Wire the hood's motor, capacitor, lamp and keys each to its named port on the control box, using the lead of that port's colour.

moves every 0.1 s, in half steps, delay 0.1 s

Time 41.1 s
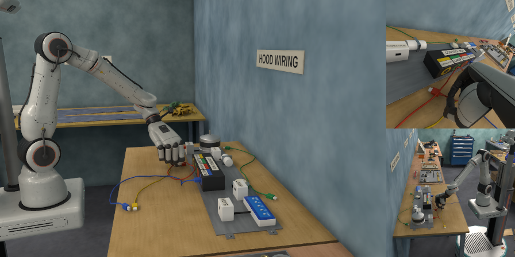C514 R478616565507600505562500421000t525557655i527574657m510562592r486559582l469558574e382496528

R483496479m500502498r499502498
Rl500501499
R498498498r500502499
Rr500501499
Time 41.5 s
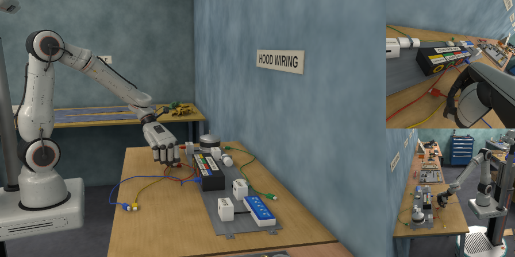C514 R475616561507600505562500421000t525557655i527574657m510564589r486560580l469560572e380496526

hold
hold
R495496495
R487492492502498500500
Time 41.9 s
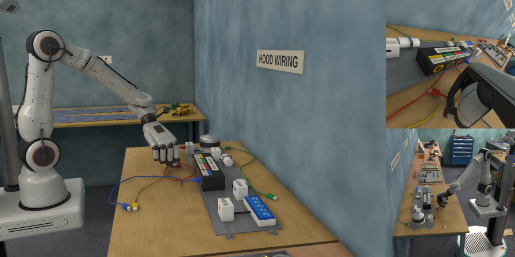C514 R475615561507600505562500421000t525557655i527574657m510564589r486561579l469560572e379496526

R477480492502496500500
R470472495500496500500
R464470500500496500500
R459474503
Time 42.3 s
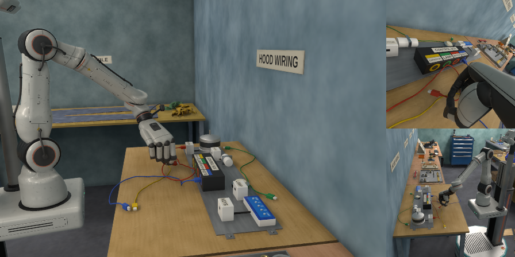C514 R469611560507600506564500423000t525557655i527574657m510564589r486561579l469560572e372494520

R456488507500498500500
R458504509500496502500
R460520507500496502500
R464528506
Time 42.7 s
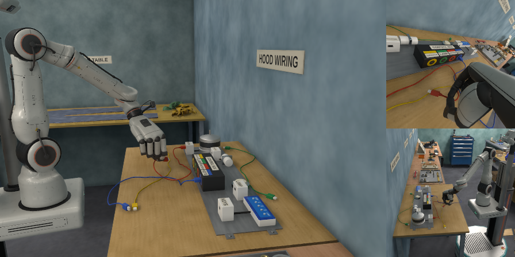C514 R460610562507600506566500425000t525557655i527574657m510564589r486561579l469560572e368494517

R471534503500496500500
R479532503
R488524502502496502500
R492516501
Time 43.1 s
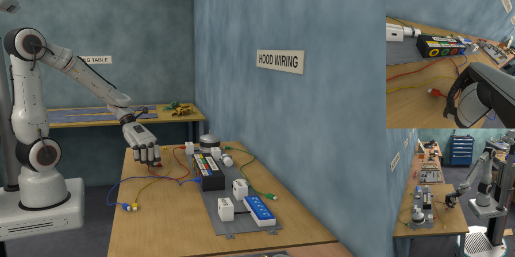C514 R454617563507600505567499426000t525557655i527574657m510564589r486561579l469560572e369494518

R496508499
R498502498
hold
hold
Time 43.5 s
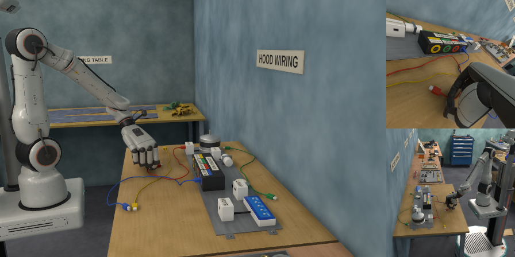C514 R453619563506600506568500427000t525557655i527574657m510564589r486561579l469560572e369494518

hold
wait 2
R502500500
hold
hold
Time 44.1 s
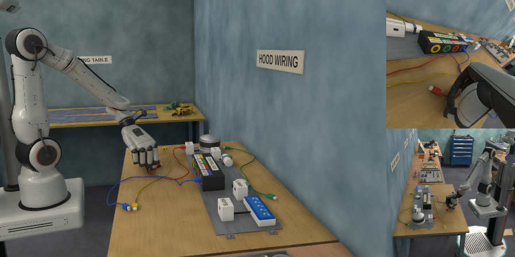C514 R454619563506600506568500427000t525557655i527574657m510564589r486561579l469560572e369494518

hold
Rt502516491i503485490m500500501r500500501l501499501
R498500498t501506495i501496495m499501505r500497504l502497504
Rt500493499i499509499m499499509r500499507l501498507
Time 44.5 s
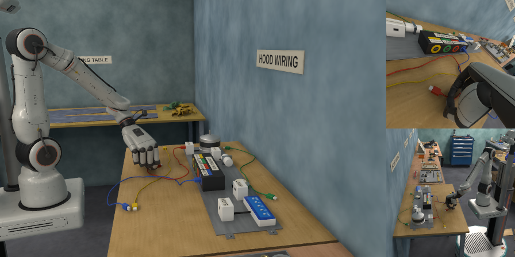C514 R454619563506600506568500427000t525557654i527574657m509564591r486560581l469558574e369494518

Rt499489500i498513500m500496510r500498508l501498507
Rt500487501i498514501m500499506l500499504
Rt500494501i499507501m500500503r500500503l500500502
Ri500501500m500500503r500500503l500500502
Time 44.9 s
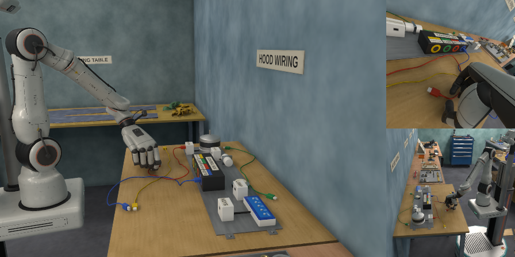C514 R454619563506600506568500427010t525545654i525589657m509562601r486558589l469556580e369494518

Ri500499500m500500503r500500503l500500502
Rm500500503r500500503l500500502
Rm500500503r500499502l501500502
Rr500499502
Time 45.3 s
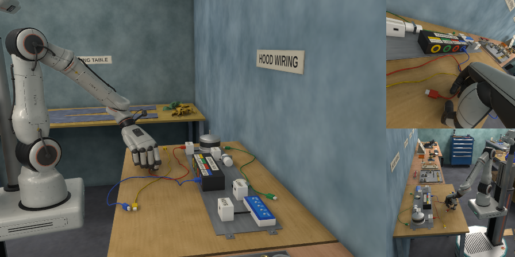C514 R454619563506600506568500427009t525545655i525589657m509561605r486558593l469556583e369494518

Rl501499501
hold
hold
hold
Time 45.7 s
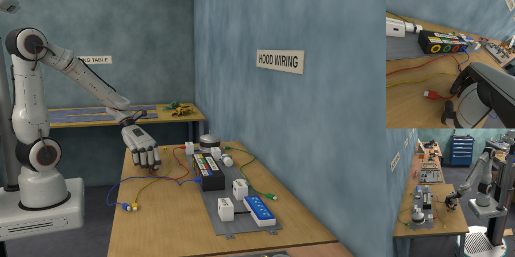C514 R454619563506600506568500427009t525545655i525589657m509561606r486557594l470555584e369494518

R502486500500498498500t500498500i500502500
R502474502502496498500t499496500i499504500
R505464507505490497500
R510460512507482495500t500498500
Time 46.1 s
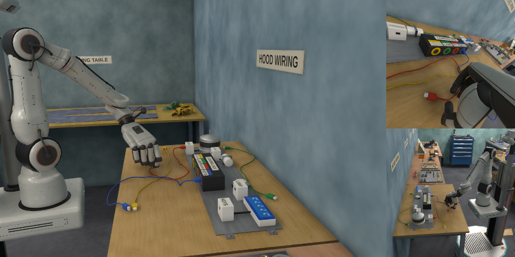C514 R454614564507599508571500430014t524542655i524592657m509561606r486557594l470555584e366494514

R514460523507474495500
R519472530505472495500
R523496532502474498500
R519520530498480500500
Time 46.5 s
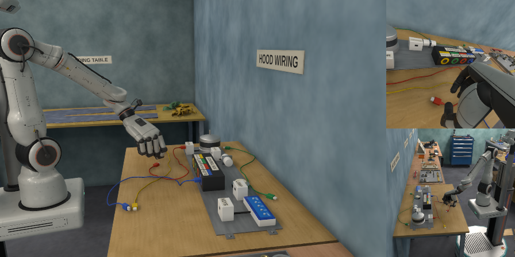C514 R458609571508599513584500445015t524541655i524593657m509561606r486557594l470555584e363494511

R511530518498488500500
R503526507
R500516500
hold
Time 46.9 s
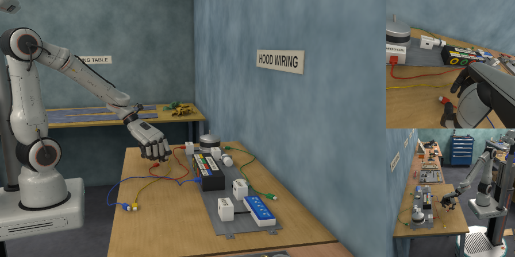C514 R460614573507599512586500450015t524541655i524593657m509561606r486557594l470555584e366494515

hold
hold
R498506498
R498514500
R500520500500502500500
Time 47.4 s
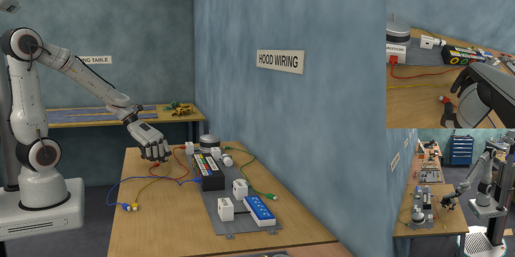C514 R460615573507599512586500450015t524541655i524593657m509561606r486557594l470555584e367494516

R500520498
R500516498
R500510500
R500506500
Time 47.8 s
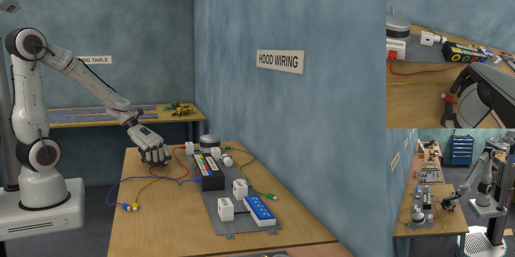C514 R460619573507599512586500449015t524541655i524593657m509561606r486557594l470555584e369494518

hold
hold
Rt500506500i501495500
hold
Ri501495500
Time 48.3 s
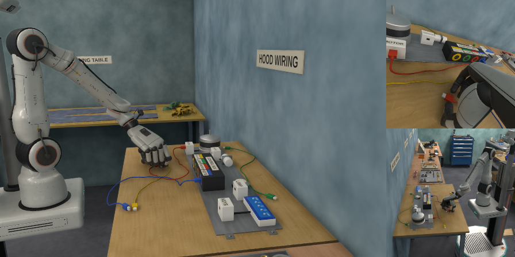C514 R460620574507599512586500449010t524544654i525590657m509561606r486557594l470555584e369494518

Ri500495500
Rt500501500i500495500
Rt500502500i500495500
Rt500503500i501495500
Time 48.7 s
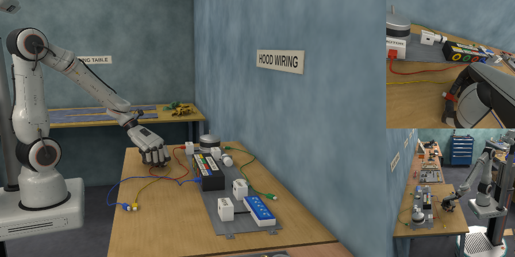C514 R460620574507599512586500449005t525547654i525584657m509561606r486557594l470555584e369494518

Rt500500499i500499499m500500499r500500499
Rt500502498i500498498m500500496r500500496l500501497
Rm500499495l501501496
Rt500504499i500496499m500500495r500500496
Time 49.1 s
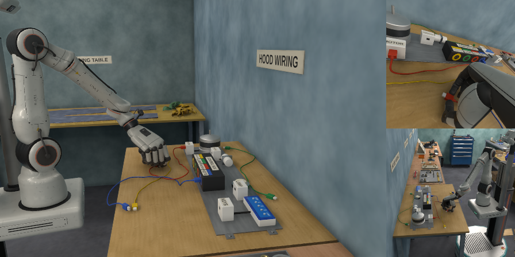C514 R460620574507599512586500449004t524547654i526583656m509561603r486557591l470556582e369494518

Rm500500495r500500496l501501497
Rm500500495r500500496l500501497
Rm500500496r500501496l500501497
Rt501503499m500500496r500501496l500501497
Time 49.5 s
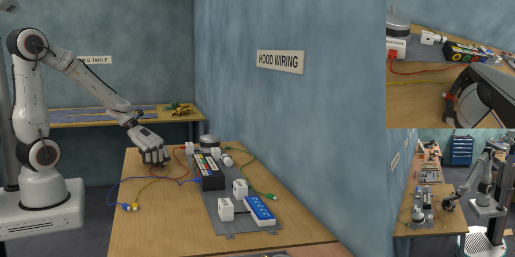C514 R460620574507599512586500449003t524548654i526583656m509561596r486557587l470557578e369494518

R500492498t501508498i501493497m500501498
R501478496t502514494i503487493m500502498r499502498
R508466487502508498500t502518492i503483491m500502498r499502498l500501498
R519458471505518497500m500501497r499502498
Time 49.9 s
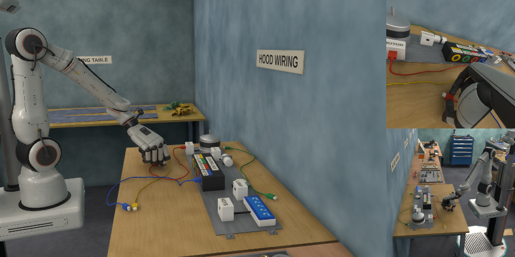C514 R460617573508599512586500448002t525549654i526582656m509563593r486559583l470558575e367494516

R528456456505526497500t502518492i503482491r500501497l500501498
R533456447505532495500i504482490m500500498r500502498
R538464444503534494500l500500499
R541472440501536496500
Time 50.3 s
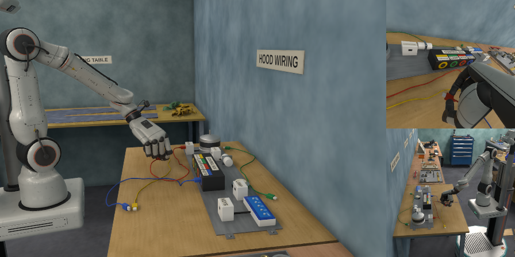C514 R467607563514598514573500432002t524549654i527582657m509563590r486561580l469559573e364494514

R543482438500538498500
R543492438498538500500
R545498437498540502500
R545502439498538502500
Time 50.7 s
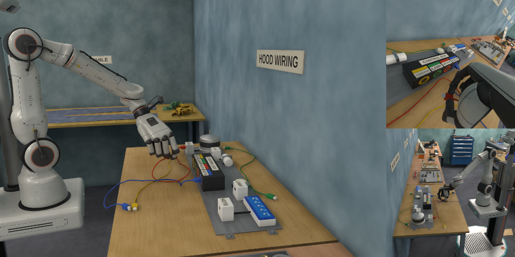C514 R476604550517598511551500414002t524550654i530582657m509563590r486561580l469559573e370494518

R543508438496536501500
R541512438495538503500
R540520446495534505500t504518492m500501499r500500499
R540530454495530505500
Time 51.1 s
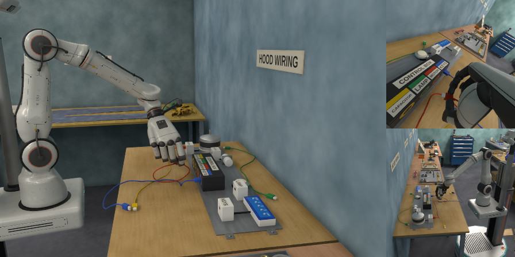C514 R486606536517598505525501403002t524550654i530582657m509563590r486561580l469559573e383496524

R538532468495522503500
R531526485496512501500
R521516495
hold
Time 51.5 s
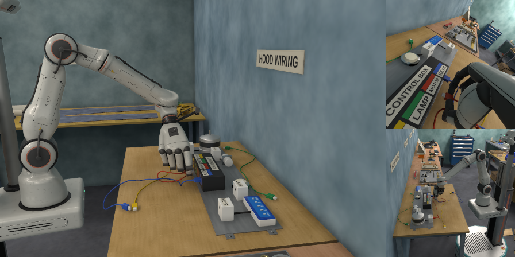C514 R493612531514599500512499401002t525550654i530582657m509564589r486561580l469559572e394499528

hold
hold
hold
hold
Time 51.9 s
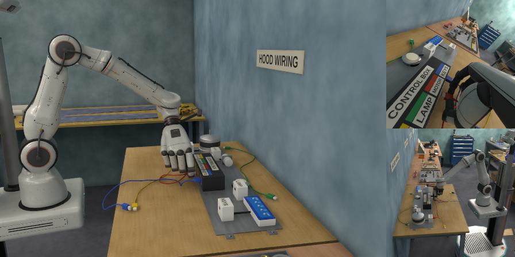C514 R494613531514599500512498401002t525550654i530582657m509564589r486561580l469559572e394499528

hold
Rt505517492
R498498500
hold
hold
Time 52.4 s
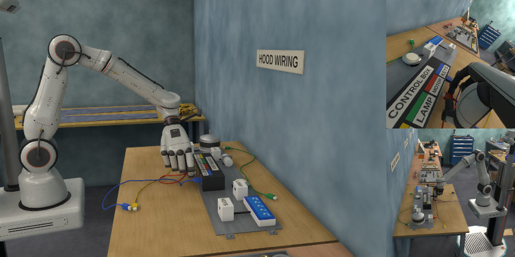C514 R494613531514599500512498401002t526549654i530582657m509564589r486561580l469559572e394499528

hold
R500500498499508504500
R505502497501514508500
R506502499501510508500
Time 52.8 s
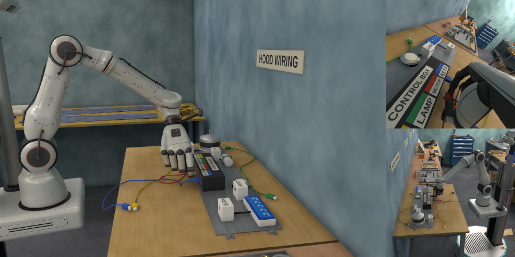C514 R494613531511599499506499400002t526549654i530582657m509564589r486561580l469559572e397500529

R506500499
R506498499
R506498499
R506498501500502498500
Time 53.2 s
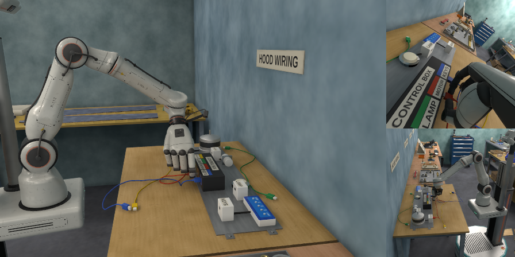C514 R496613531509600499505499400002t526549654i530582657m509564589r486561580l469559572e400501530

R504498501
R506498501500502500500
R508498501
R506500501500502500500
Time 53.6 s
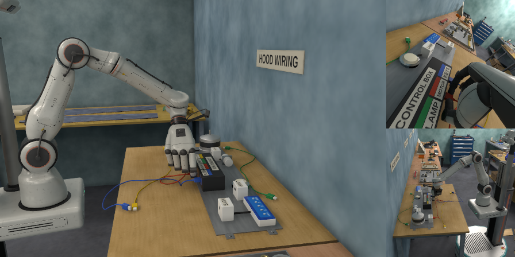C514 R497613531509600499503499400002t526550654i530582657m509564589r486561580l469559572e401502530

Rt505518492
hold
hold
R508498499500502500500
R512498500500504500500
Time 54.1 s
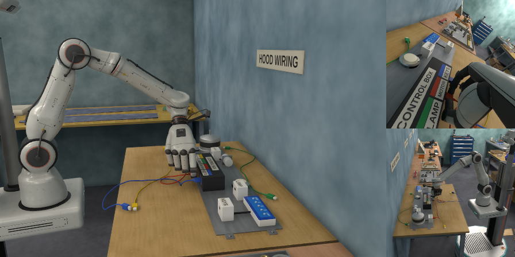C514 R497613531510600499502499400002t526550654i530582657m509564589r486561580l469559572e402502530

R514498500
R516498501
R518498501
R518498501
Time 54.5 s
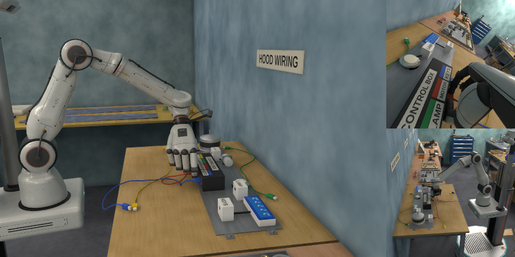C514 R499613531510600499500499400002t525550654i530582657m509564589r486561580l469559572e403503531

Rt502517492
R514498502
hold
hold
R506498499
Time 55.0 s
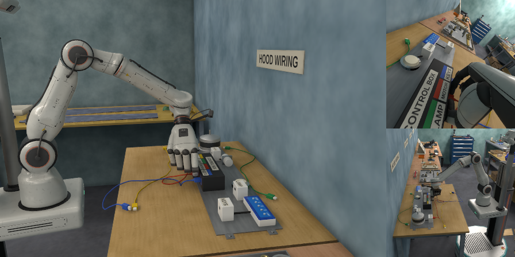C514 R499613531510599499499499400002t523550654i530582657m509564589r486561580l469559572e404503531

R500498498500496500500
R498498498500494502500
R496498497
hold
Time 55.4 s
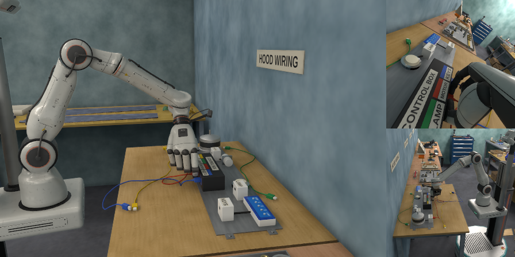C514 R499613531510600499502499400002t525550654i530582657m509564589r486561580l469559572e402503530

R498498500500498500500
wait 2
Rt501509496i499490495
Rt499500500i500499500
Rt500499500i500501500
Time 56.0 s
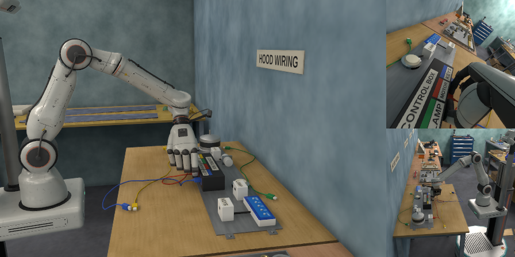C514 R499613531510600499502499400004t524548654i529583658m509564589r486561580l469559572e402502530

R498500500t500499500i501501500
Rt500498499i500502499
Rt500497500i500502500
Rt500497500i500503500
Rt500499500
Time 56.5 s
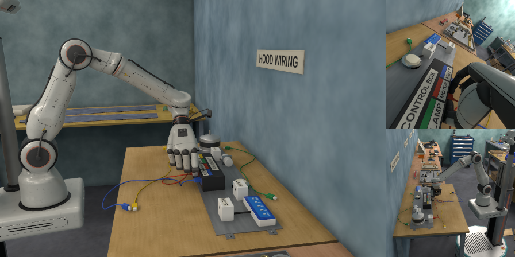C514 R498613531510600499503499400008t525546654i530585657m509564589r486561580l469559572e402503531

Ri500503500
Ri501503500
hold
Ri501503501
Ri500503501
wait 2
R494490499t500496500i498510501m500498506r500497504l501498503
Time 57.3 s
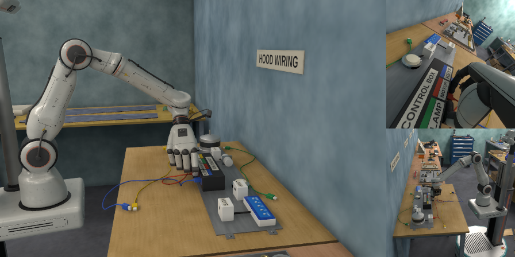C514 R498613532510600498503498400009t525545654i530586656m509564589r486561580l469559572e402503531

R488480498i496511501m500497510r500496505l501497505
R486470498500502500500i495509501m500497511r500500507l501498507
R488466496500504498500i496500500m499500509r500499505
R482466489503510496500i498496499m499501506
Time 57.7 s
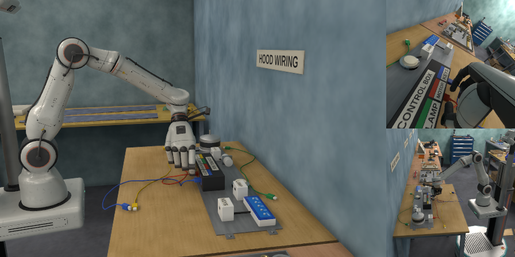C514 R496608531510599498502498400016t524541654i526597657m509561600r486559586l469556579e398501529

R473468479505520495500r500500503l500500502
R465472470507528493500t500500501m500500502r500500503l500500502
R460478463507532493500r500500503l500500502
R456484460505534495500i500499500r500500503l501500502
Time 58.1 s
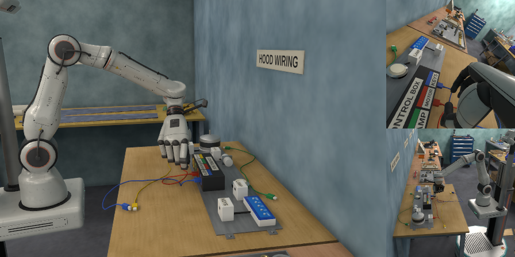C514 R490602526515599501485503401015t524541655i524593656m509562605r486558590l469556582e391498525

R458490460505534497500r500500503l501500502
R456494460504536499500
R456496460502536498500l500499501
R454498458502536500500
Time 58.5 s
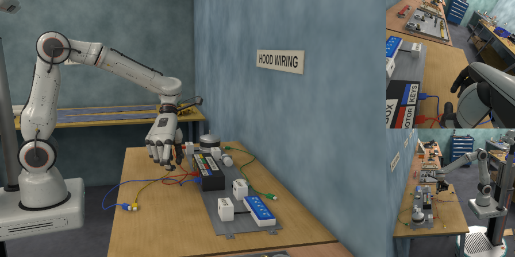C514 R481600518519598500460508409015t524541655i524593657m509561605r486558594l470556584e387497522

R456498460502536500500
R458500460500536500500
R460500463500536500500l501500500
R459502465502536502500
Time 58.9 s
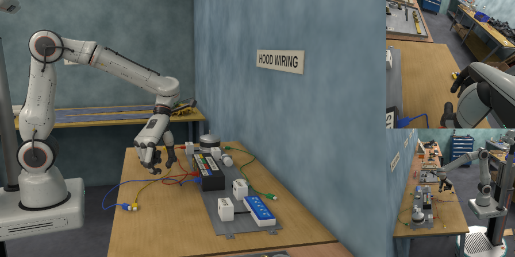C514 R472600509519598497437510423015t524541655i524593657m509561605r486558594l469555584e383496520

R462504463500534502500
R463506465500536502500
R465506468499536504500
R465510466499536506500
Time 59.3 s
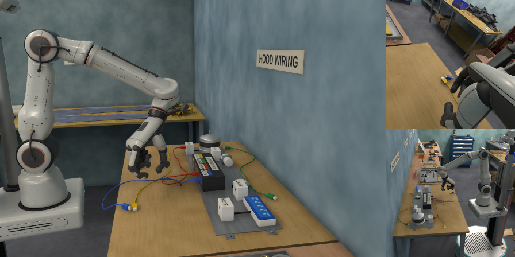C514 R463601501517598492418510444015t524541655i524593657m509561605r486558594l470555585e383496518

R467514468499534506500
R468518470499534508500
R470522473498534510500
R476530476498530510500
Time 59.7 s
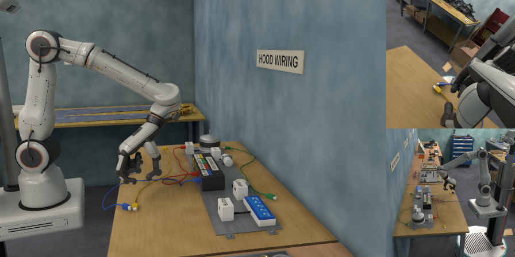C514 R456605494510599488406506467015t524541655i524593657m509561605r486558594l470555585e387497516

R479536480497524508500
R488534488497514506500
R493528495500506502500
R496518499
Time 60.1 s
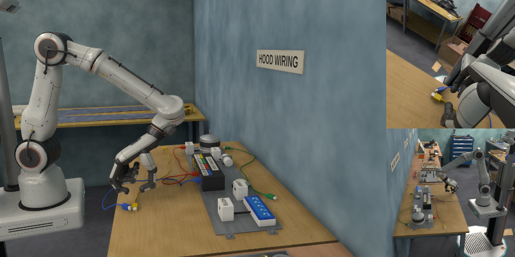C514 R452612490503599486402500482015t524541655i524593657m509561605r486558594l470555585e394498515

R498504500500500500500
hold
hold
R496512499502500500500
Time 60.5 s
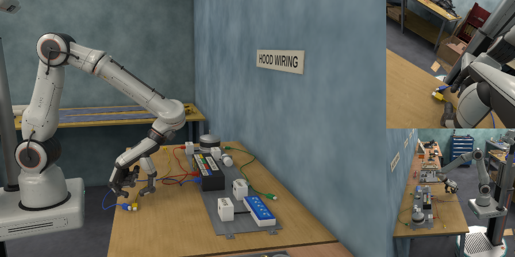C514 R452614490503599486402500483015t524541655i524593657m509561605r486558594l470555585e394498515

R496524497
R497524495
R499518492
R502510488
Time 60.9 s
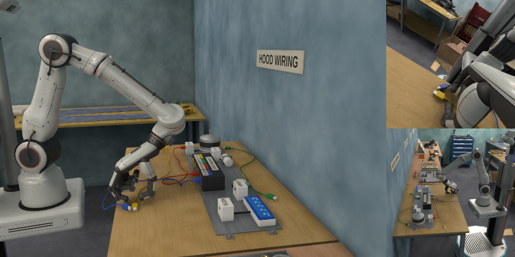C514 R451618490502599487402500483015t524541655i524593657m509561605r486558594l470555585e397499514

R505504485
R505500483
R505500483
R505498485
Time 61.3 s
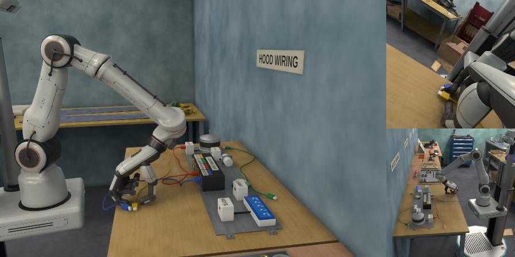C514 R452619486502599487402500483015t524541655i524593657m509561605r486558594l470555585e398500513

R504498487
R501498492
hold
hold
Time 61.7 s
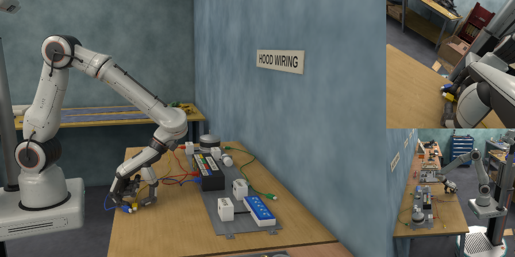C514 R453619484502599487402500483015t524541655i524593657m509561605r486558594l470555585e399500513

R498504502
R496506501498498500500
R496504501
hold
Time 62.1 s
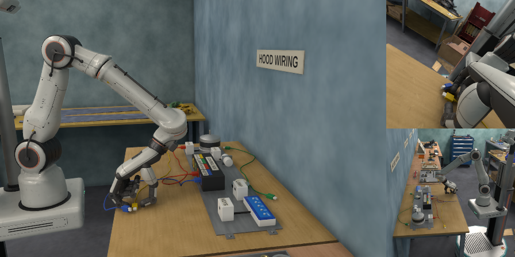C514 R453620484502599486402500482015t525541655i524593657m509561605r486558594l470555585e399500513

Ri500499500
hold
Rt500502500i500497500
Rt500504500i501495500
Ri501495500
